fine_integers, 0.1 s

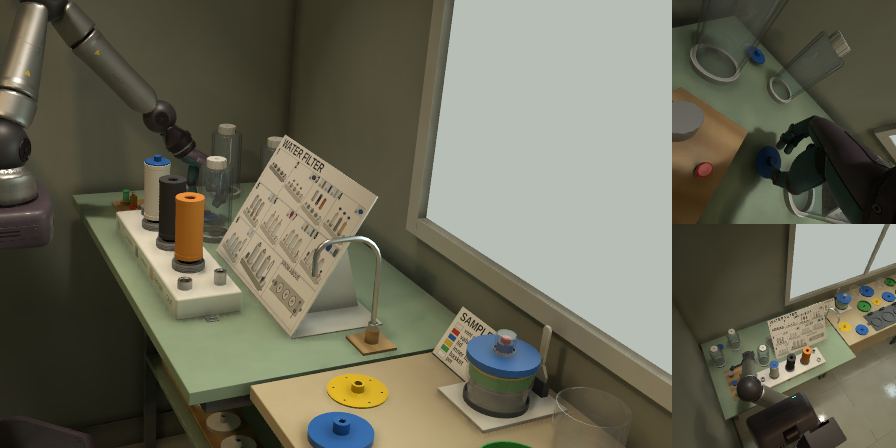R 533 98 51, -2 -15 -99, 100 -9 0, 30, tips 15 24 125, 24 69 125, 7 69 125, -10 40 66, -21 39 59. Base. Camera -124 -1733 744, 46 82 -35, 89 -46 8
53300,9769,5107,22402,20460,-1798,2966,1481,2450,12469,2393,6886,12531,660,6946,12525,-1014,4044,6581,-2107,3945,5928,0,0,0

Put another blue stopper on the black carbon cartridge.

53307,9658,4338,22335,20372,-1618,2953,1492,2431,12472,2390,6942,12531,658,6952,12521,-1018,4044,6531,-2161,3946,5907,19,-15,-1
